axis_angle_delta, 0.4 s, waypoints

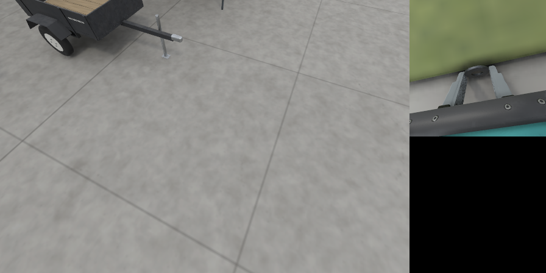R -427 -438 29, -45 -4 -89, -6 100 -1, 42. Base. Camera 2169 1216 1798, 41 24 -88, 50 -87 0

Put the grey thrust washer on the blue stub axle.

position: 1.6 0.0 2.7; rotation: 0.97 0.25 0.01 0.3; gripper: 3.2
base: 0.0 0.0 0.0
